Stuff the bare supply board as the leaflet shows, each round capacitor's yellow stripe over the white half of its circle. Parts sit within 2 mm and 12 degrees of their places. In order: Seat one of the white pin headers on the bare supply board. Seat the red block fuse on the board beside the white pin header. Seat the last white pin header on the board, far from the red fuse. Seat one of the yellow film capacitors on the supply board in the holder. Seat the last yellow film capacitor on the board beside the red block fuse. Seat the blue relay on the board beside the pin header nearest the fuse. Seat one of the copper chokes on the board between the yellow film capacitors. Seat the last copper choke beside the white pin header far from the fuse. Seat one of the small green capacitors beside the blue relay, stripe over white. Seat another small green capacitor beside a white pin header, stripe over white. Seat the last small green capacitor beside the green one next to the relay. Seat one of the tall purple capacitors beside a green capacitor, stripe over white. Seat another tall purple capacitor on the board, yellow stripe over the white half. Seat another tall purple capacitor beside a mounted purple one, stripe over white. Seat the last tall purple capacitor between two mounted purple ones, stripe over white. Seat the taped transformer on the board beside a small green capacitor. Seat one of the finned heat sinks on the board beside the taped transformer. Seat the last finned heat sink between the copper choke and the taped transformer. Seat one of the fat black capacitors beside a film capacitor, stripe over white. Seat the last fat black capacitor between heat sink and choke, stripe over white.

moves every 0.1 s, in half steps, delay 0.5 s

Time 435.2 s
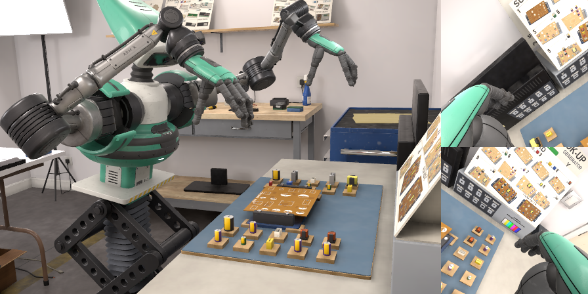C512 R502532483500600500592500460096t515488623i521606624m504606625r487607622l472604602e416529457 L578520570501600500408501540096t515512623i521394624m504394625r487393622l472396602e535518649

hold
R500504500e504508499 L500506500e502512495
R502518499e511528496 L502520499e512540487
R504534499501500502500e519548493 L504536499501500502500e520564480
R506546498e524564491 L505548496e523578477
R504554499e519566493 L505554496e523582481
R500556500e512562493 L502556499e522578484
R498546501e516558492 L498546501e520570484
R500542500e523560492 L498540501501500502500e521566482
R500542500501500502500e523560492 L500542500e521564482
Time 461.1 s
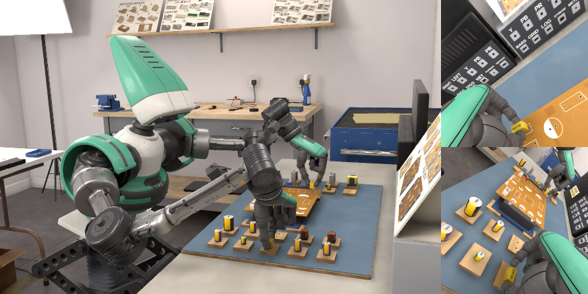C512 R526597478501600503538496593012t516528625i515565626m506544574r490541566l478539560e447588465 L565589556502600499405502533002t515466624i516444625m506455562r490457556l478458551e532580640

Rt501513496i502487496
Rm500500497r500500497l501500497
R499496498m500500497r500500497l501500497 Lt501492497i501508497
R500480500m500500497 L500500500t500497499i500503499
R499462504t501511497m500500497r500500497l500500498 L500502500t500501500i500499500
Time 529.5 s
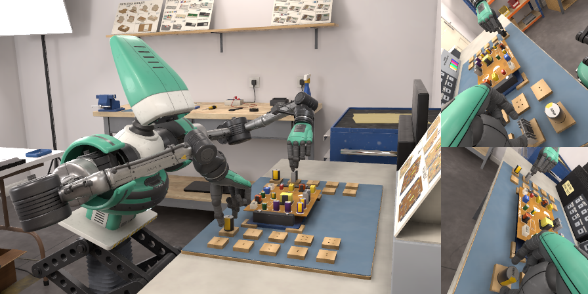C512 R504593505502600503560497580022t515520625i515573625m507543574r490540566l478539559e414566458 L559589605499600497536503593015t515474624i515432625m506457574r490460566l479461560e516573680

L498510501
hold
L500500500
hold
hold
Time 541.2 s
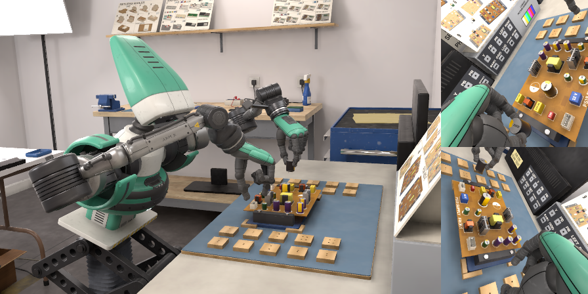C512 R519579501504600503591496541018t515524624i515571625m506543574r490541566l479539559e424557459 L551578573502600498437503578009t515470624i515436626m507455563r490457556l478458551e521562673

L507504455500434500500e509470403
L507510455499434498500e501466404
Re500500500 L505524456502438499500e488456409
L505534460502444499500e481458420
L506528470499456498500e479464431
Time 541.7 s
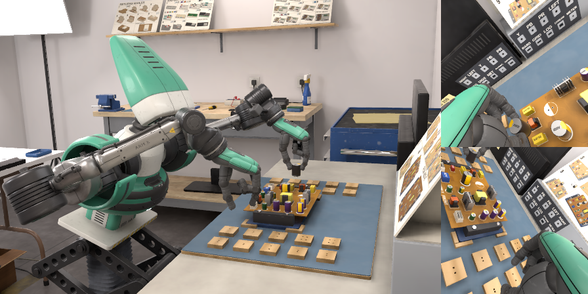C512 R512579487504600502596496527018t515524624i515571625m506543574r490541566l478539560e412562458 L554578561503600499403503526009t515470624i515436626m507455563r490457556l478458551e528554653

L503518480499468498500e482476451
L503508490500482500500e490490474
Le497496491
L498498501
hold
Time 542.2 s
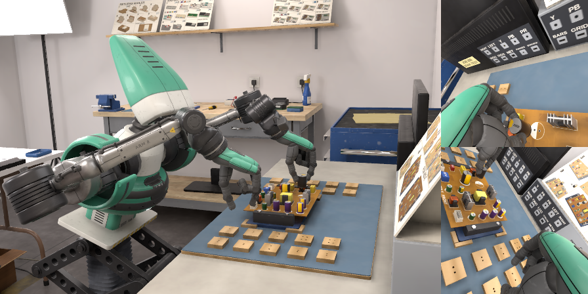C512 R512578487503600502596496527018t515524624i515571625m506543574r490541566l478539560e412562458 L556583549503600501405503470009t515470624i515436626m507455563r490457556l478458551e527544628

hold
L500500500t502489497
L498500501499500498500
L498502501501498497500e494490496
L497502499e492486495
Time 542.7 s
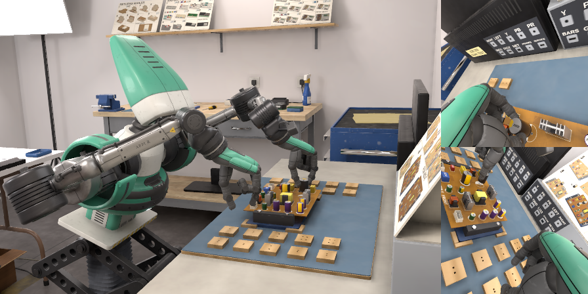C512 R512578487503600502596496527018t515524624i515571625m506543574r490541566l478539560e412562458 L556585547503600502409504459009t515470624i515436626m507455563r490457556l478458551e524540621

L497502499e492486496
L498504501e495490498
L498506501
L500508500
L500506500
L500504500
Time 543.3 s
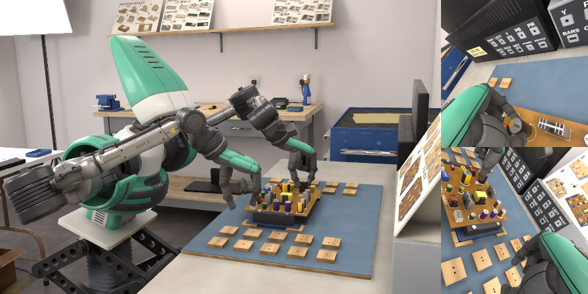C512 R512579487503600502596496527018t515524624i515571625m506543574r490541566l478539560e412562458 L556586547504600502409505458010t516470624i516436626m507455563r490457556l478458551e523539620

L500502500
hold
hold
hold
L498502501t500494499i501507499
